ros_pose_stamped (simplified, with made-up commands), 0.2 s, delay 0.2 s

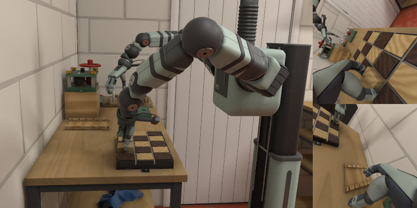R 503 -344 151, 1 -1 -100, 77 64 0, 70, tips 12 -2 105, 20 81 105, 6 80 106, -9 33 55. L 469 90 46, 14 0 -99, 1 100 1, 47, tips 13 -9 104, 20 -69 105, 5 -69 105, -9 -35 47. Base. Camera 489 1058 404, -12 -97 -22, -99 11 3
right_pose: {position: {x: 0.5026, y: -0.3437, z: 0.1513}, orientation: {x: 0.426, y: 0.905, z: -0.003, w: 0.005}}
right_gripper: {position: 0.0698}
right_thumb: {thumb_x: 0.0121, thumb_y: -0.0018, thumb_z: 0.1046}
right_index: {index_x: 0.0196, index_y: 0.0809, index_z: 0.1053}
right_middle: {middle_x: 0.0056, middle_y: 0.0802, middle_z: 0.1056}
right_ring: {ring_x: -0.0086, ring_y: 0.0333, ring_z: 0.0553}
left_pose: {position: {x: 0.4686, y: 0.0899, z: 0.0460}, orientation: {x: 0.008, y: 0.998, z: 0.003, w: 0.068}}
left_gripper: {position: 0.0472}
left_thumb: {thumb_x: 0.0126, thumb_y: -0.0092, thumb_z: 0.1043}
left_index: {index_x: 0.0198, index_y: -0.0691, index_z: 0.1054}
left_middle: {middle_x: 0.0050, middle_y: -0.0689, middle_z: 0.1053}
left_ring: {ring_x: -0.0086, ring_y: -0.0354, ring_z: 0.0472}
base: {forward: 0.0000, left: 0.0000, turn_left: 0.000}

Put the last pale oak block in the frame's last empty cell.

right_pose: {position: {x: 0.5028, y: -0.3437, z: 0.1513}, orientation: {x: 0.426, y: 0.904, z: -0.003, w: 0.005}}
right_gripper: {position: 0.0697}
right_thumb: {thumb_x: 0.0122, thumb_y: -0.0023, thumb_z: 0.1046}
right_index: {index_x: 0.0196, index_y: 0.0808, index_z: 0.1053}
right_middle: {middle_x: 0.0056, middle_y: 0.0804, middle_z: 0.1056}
right_ring: {ring_x: -0.0087, ring_y: 0.0333, ring_z: 0.0554}
left_pose: {position: {x: 0.4672, y: 0.0896, z: 0.0446}, orientation: {x: 0.008, y: 0.996, z: 0.002, w: 0.087}}
left_gripper: {position: 0.0326}
left_thumb: {thumb_x: 0.0130, thumb_y: -0.0241, thumb_z: 0.1024}
left_index: {index_x: 0.0197, index_y: -0.0614, index_z: 0.1042}
left_middle: {middle_x: 0.0055, middle_y: -0.0612, middle_z: 0.1038}
left_ring: {ring_x: -0.0086, ring_y: -0.0355, ring_z: 0.0472}
base: {forward: 0.0000, left: 0.0001, turn_left: 0.000}
